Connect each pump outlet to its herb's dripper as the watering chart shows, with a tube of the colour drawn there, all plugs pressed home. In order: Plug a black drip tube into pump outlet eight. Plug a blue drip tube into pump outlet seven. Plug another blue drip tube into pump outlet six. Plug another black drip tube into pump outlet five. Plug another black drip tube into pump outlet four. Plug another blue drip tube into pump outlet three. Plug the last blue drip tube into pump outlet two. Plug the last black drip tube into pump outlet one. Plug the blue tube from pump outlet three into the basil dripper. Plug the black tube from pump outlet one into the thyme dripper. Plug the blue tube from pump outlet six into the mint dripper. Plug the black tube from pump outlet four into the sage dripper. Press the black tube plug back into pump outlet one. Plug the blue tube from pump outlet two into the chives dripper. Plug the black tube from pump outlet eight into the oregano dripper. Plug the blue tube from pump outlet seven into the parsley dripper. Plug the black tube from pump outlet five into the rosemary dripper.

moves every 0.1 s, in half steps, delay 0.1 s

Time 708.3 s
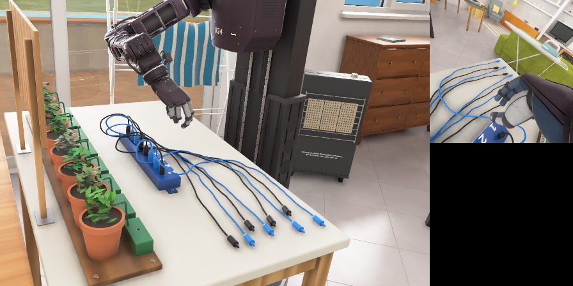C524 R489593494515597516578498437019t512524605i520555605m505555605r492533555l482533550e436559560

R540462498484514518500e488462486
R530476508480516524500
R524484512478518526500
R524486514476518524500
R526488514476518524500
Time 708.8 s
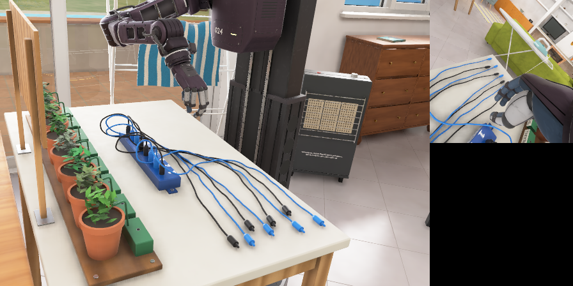C524 R496587495497600499568501427019t512524605i520555605m505555605r492533555l482533550e434553559

R528490514478516524500e506488484
R526492512482514520500e506476476
R520494510486512516500e506472476
R512496506492508510500e504482484
R506498502
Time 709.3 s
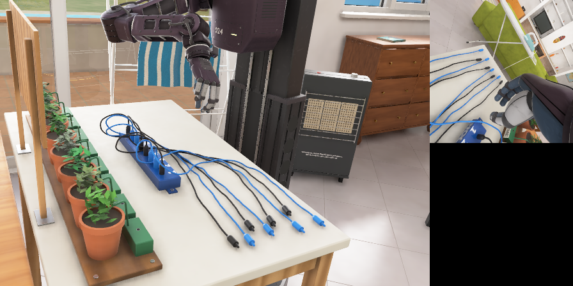C524 R500585498481597486559500419019t512524605i520555605m505555605r492533555l482533550e435548554

hold
hold
R502496500
R502484500e500484500
R502468500e500468500
R502454500e500454500
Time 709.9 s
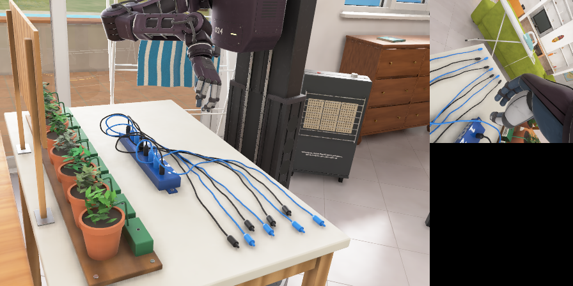C524 R500583498480597486559500419019t512524605i520555605m505555605r492533555l482533550e435545554

R502446500e500448498
R502446500e500448498
R502450500e500452498
R502456500e500458500
R502460500e500460500
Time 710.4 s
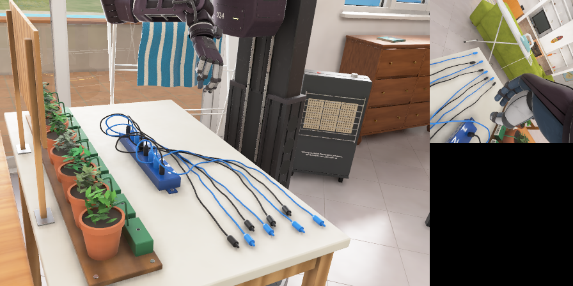C524 R500570498480597486559500419019t512524605i520555605m505555605r492533555l482533550e435533554

R502462500e500462500
R502464500e500462500
R502468500e502466502
R502480500e502476504
hold
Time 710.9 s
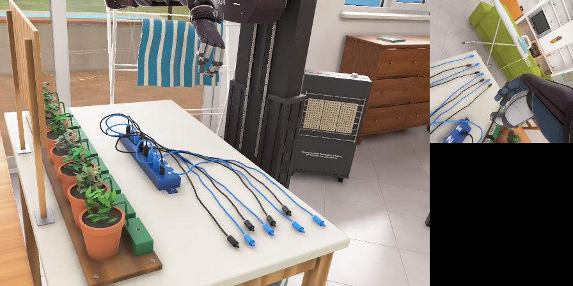C524 R500561498480597486559500419019t512524605i520555605m505555605r492533555l482533550e435525554

R502500500
hold
hold
hold
B500501501
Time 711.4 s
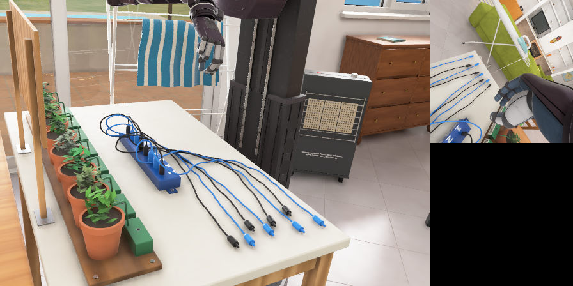C524 R500561498480597486559500419019t512524605i520555605m505555605r492533555l482533550e436524554

B501507505
B502516513
B503526521
B505535528
B506544535
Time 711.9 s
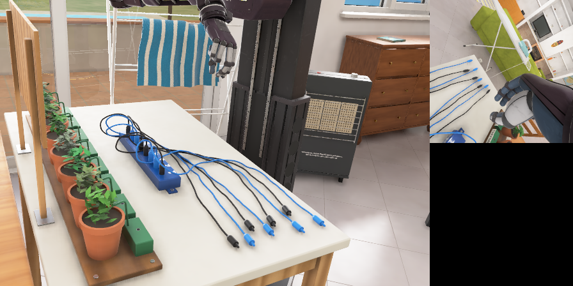C524 R509561490481597485563500422019t512524605i520555605m505555605r492533555l482533550e441524545

B506551542
B506558547
B506563550
B506565552
B507567554
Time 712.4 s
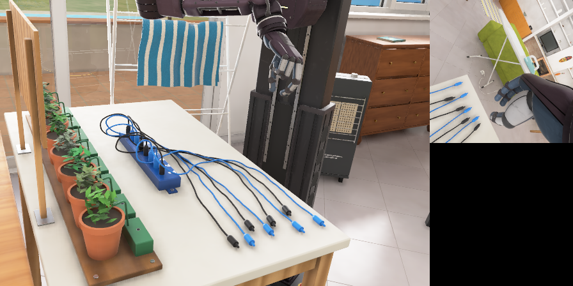C524 R545561463484597482575500434019t512524605i520555605m505555605r492533555l482533550e467524509

B507567554
B506565553
B506563551
B506558547
B506552542
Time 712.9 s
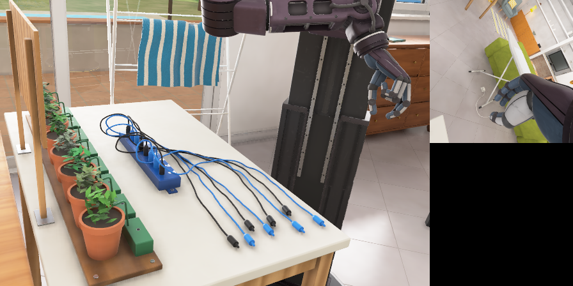C524 R597561440488597479588500452019t512524605i520555605m505555605r492533555l482533550e515524464

B505544536
B505537529
R496498504 B504528523
B503518515
B501508507
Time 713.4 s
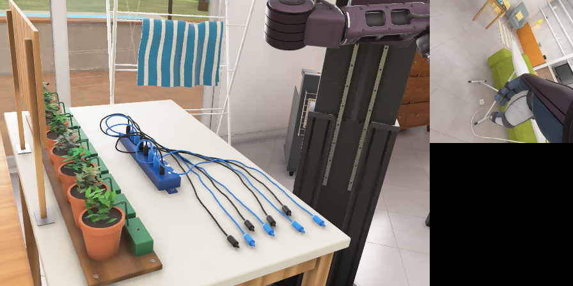C524 R624561432490597478592501461019t512524605i520555605m505555605r492533555l482533550e539524448

hold
hold
hold
hold
hold
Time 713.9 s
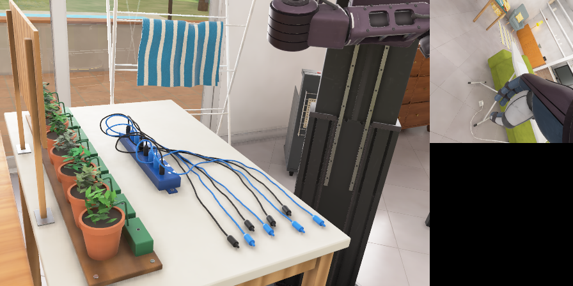C524 R623561433491597478592500461019t512524605i520555605m505555605r492533555l482533550e539524448

hold
hold
R482512508498502498500e478498508
R462526512496504496500e456508522
R438540506496508494500
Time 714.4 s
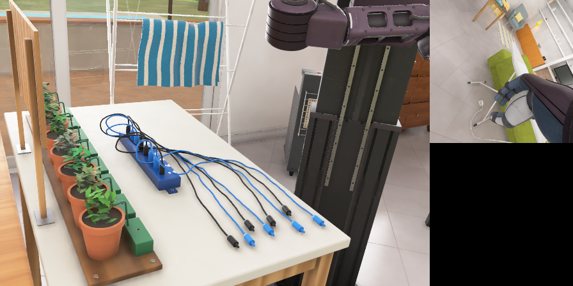C524 R620563433491597477592498460019t512524605i520555605m505555605r492533555l482533550e535524450

R422548491494510492500
R412550467494510490500
R410546449494510490500
R411544437492512490500
R411544435490514488500
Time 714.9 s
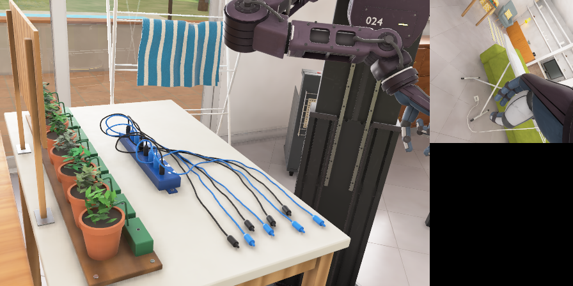C524 R598575424497596472587489452019t512524605i520555605m505555605r492533555l482533550e515529465

R408548443490518484500
R406550455490522478500
R414548479488526476500
R428544501488528474500
R444540522490528472500
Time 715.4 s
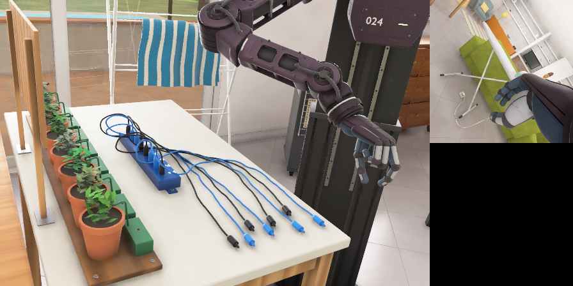C524 R577586416509593463573469439019t512524605i520555605m505555605r492533555l482533550e505536485

R456538532492530472500
R466532540494530472500
R472528544498528474500
R476526548500528474500
R480526548502530474500
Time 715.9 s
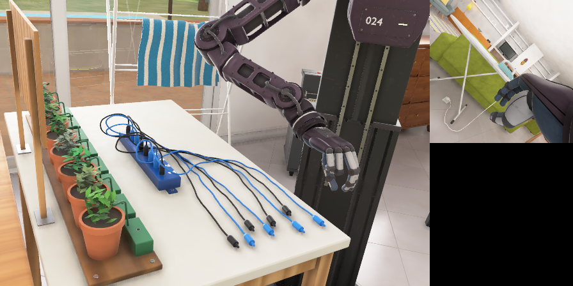C524 R568594424519588457549454426019t512524605i520555605m505554605r492533555l482533550e505547505

R482524550504532474500
R484524550506534476500
R486522548508534478500
R488522546510534480500
R488520542512534482500
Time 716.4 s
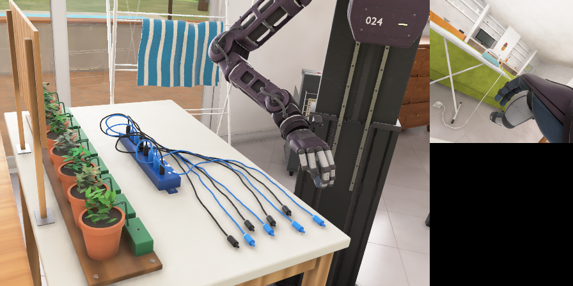C524 R563600438526586455513451414019t512524605i520555605m505555605r492533555l482533550e517557533

R490518540514536484500e545512562
R490518538516536486500e546510552
R492518534518536486500
R492518532518536488500
R494516528518536492500
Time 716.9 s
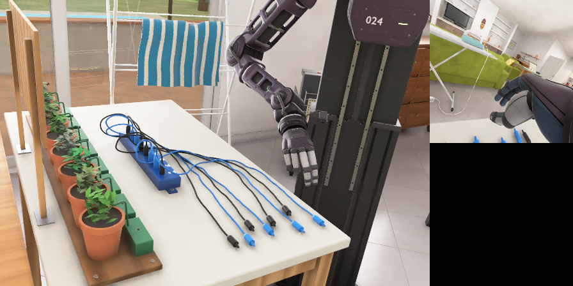C524 R560604447524588460479464409019t512524605i520555605m505555605r492533555l482533550e529560547

R492518526518536494500
R494518522518536494500
R494518520520536496500
R494518516520536498500
R494520514518536500500
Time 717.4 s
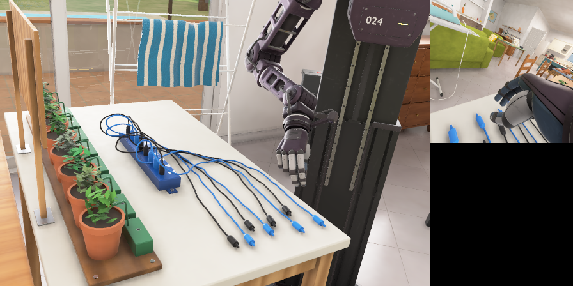C524 R558609454517593468450480416019t512524605i520555605m505555605r492533555l482533550e543564552

R492522510518538500500
R492522504518538502500e562522482
R494524496518538502500e556524470
R494526492518536504500e542524460
R496528490516536504500e526522454
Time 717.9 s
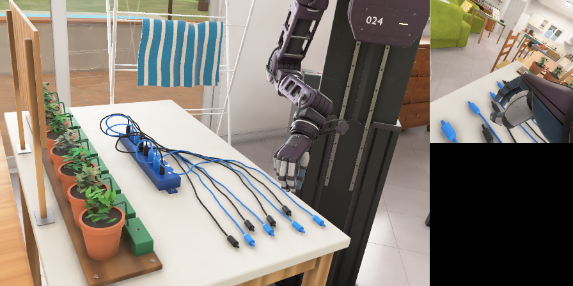C524 R555615455507597479425491434019t512524605i520555605m505555605r492533555l482533550e558570547

R498526490514532504500e526518456
R500524490512528504500e534516460
R504524488508520504500e532512468
R506524488504512502500
R504518492
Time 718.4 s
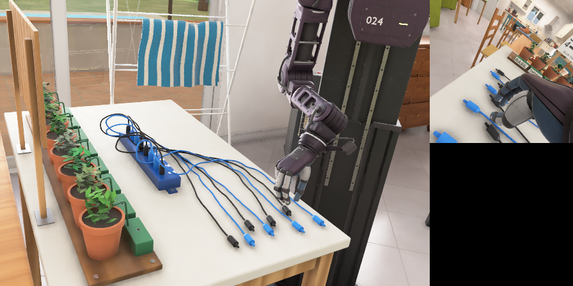C524 R555621453501599486413494451019t512524605i520555605m505554605r492533555l482533550e565574538

R502508496
hold
hold
R510508488
R516516476
R520524466
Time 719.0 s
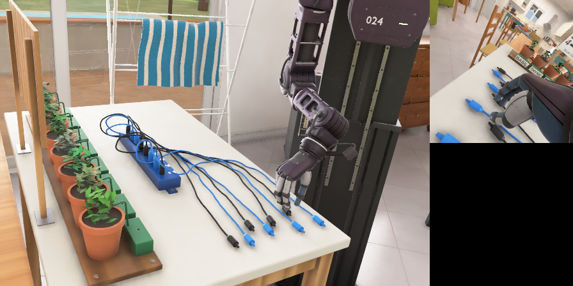C524 R556623451501599486413494452019t512524605i520555605m505555605r492533555l482533550e566574535

R520532466
R516534476
R508532488
R502526496
R500518500
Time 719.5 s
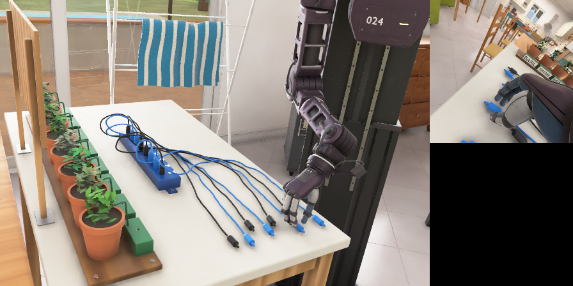C524 R559631445501599486413494451019t512524605i520555605m505555605r492533555l482533550e569575529

R502510500
hold
hold
hold
Rt501506498i499497499m500496498
Rt503523491i498488496m499488495r500501498l500501498
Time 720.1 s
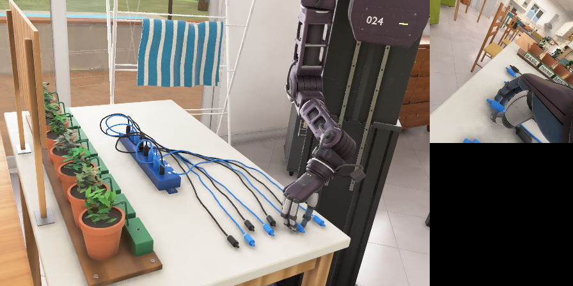C524 R559632445501599486413494451018t512525604i520555605m505554605r492533555l482533550e569575529

Rt505537480i497481492m499482490r500500497l501500498
Rt506536478i497481492m499482490l501500498
R500502500t505535478i497481491r500500498l501500498
Ri499480491m499482490r500500498l500500498
Rt503531482m499484492r500500498l500500498
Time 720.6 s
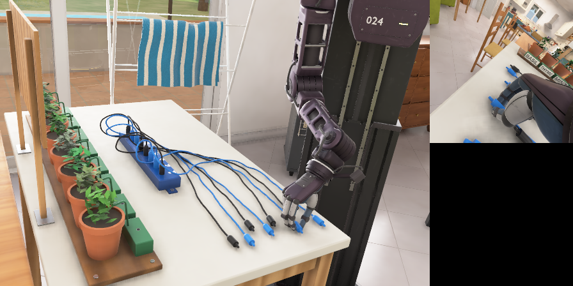C524 R559633445501599486413494451007t515531602i516552604m505550603r492534552l483533547e569576529

Rt502532481r500500498l500500498
R502498500t502533479m498483491r500500498
R502494500t501532481i499482492m496484491r500500498l500500498
R500484500t500527486i499485494m497486493r500501498l500501498
R498472502t499520491i498489496m499490495
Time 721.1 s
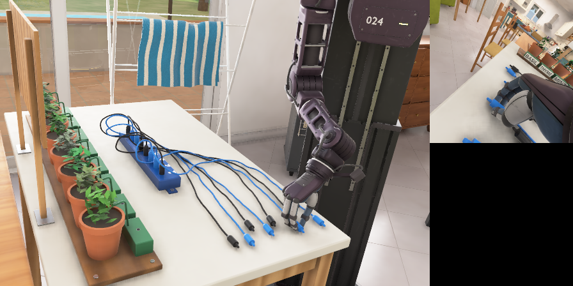C524 R559632446501599486413494451008t514531603i522551604m507551604r492533549l482533544e569575529

R498462504t500515494i496494498m498492496r499501499
R498454504t501513495i498495498r499501499l500501499e494498510
R498452506e494498510
R498456504t502515494i499493498m500491496r500501499e496498508
R500468502t503520492i499491497m499489495r500501499e500500504
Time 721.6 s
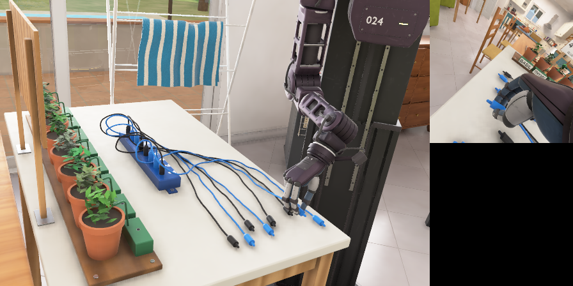C524 R558621447501599486413494451009t511530603i519551604m505551604r491535547l482535543e568575532

R500484500t503523490i499489496m499487494e500500502
Rt503523489
Rt503524489i498487495m500486493
R502500500
R502496500500500502500
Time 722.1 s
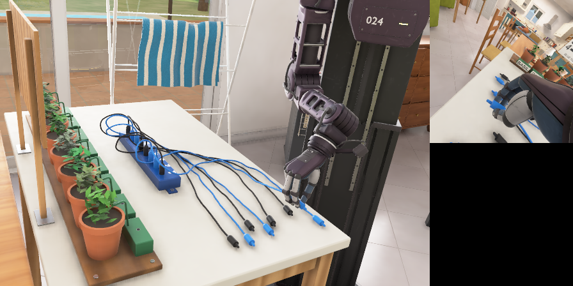C524 R558618447501599486413494451008t511530603i519550604m505551604r492536547l482535542e568575533

R498474498498496508500t504527487m500485493
R494448494496490514500
R490426494494482522500e502496514
R486414492492478528500e500496514
R484416490490478532500t505531483i498486494m496482490
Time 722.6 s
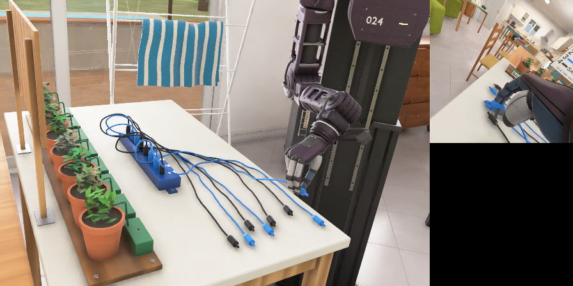C524 R556607446491598483419483445008t511530603i519550604m509551605r492536547l482535542e568575534

R482428486492480534500t506534480i498484493m495480488
R476440484494482536500t507536477i497483492m497479487
R470450482494482536500t507534480i497485493m499481489
R466460482496484536500t505527487i498488496m499485492r500501500
R464470482500484536500t504526488i501487495m499486493
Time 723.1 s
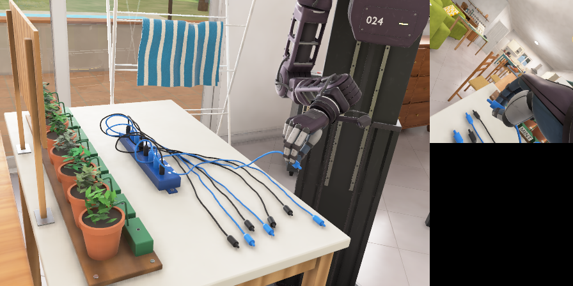C524 R549591443467590473438457434008t513530603i518550604m505550604r492536547l482535542e562574535

R460476480502486536500i498488495e464498492
R458482478504486538500t502524489i498489496m499487494e474498494
R458490478506488538500t502523489m502489495e474498494
R456494480508488538500m502490495
R456498480510488536500t501522490i498490496
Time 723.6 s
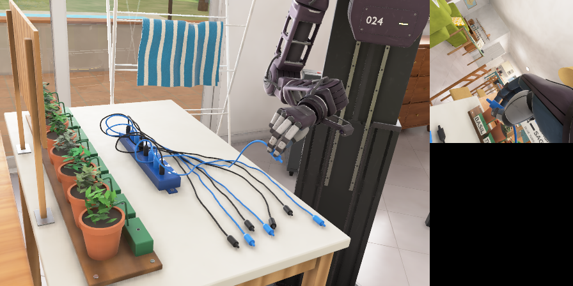C524 R538585438443577471463444426008t514530604i520551605m505550605r492537547l482535542e554574533

R456502482514488536500t500521491
R456502482514490536500t500520491
R456502482516490534500
R454504482518490534500
R452502482518490534500t501522490
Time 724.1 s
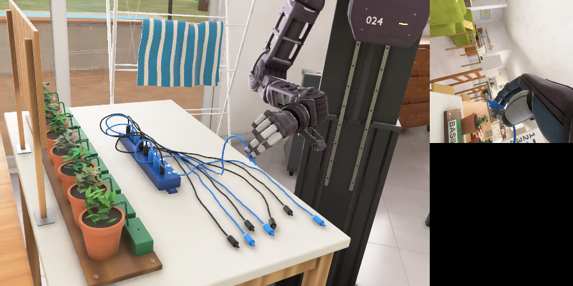C524 R525585433424559473488446417008t513529604i519551605m505550605r492537547l482535542e543572531

R450502482520490532500t501524489i499489496m499488493
R448502482520488532500
R444504482522488532500
R438504482522488530500t501525488e440472486
R430502479522488530500i498488495m500487493
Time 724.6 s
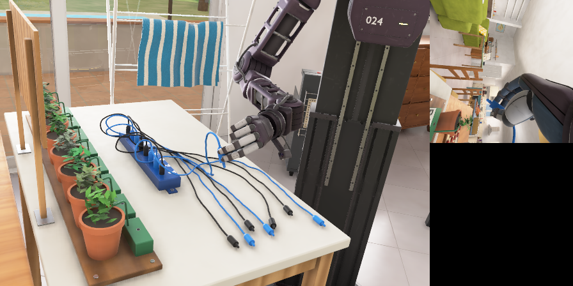C524 R511585429413540473510461409008t513530604i520551605m504550604r492537547l482535542e531568527

R422504479524488530500
R414514477524488528500t502527487i498487495m500486493
R408528475524488528500t502528486
R408546475522488526500t503532482i498484493m501484491
R414562477520488522500t503535479i498482492m502483490
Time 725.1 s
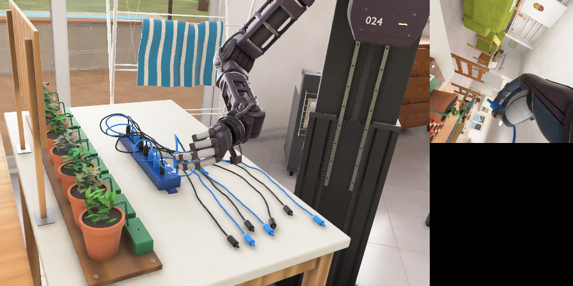C524 R489589423407523470527484405008t513530603i519551605m501549604r492537547l482535542e518560523

R434568481516490516500t504536478i498481491m501482489
R456566488510492510500t503535479i498482492
R474554492506496504500t503533481i498485493m497483490
R486538494t502531483i497487494m498484491
R494518496t503529485i496490496m497485492
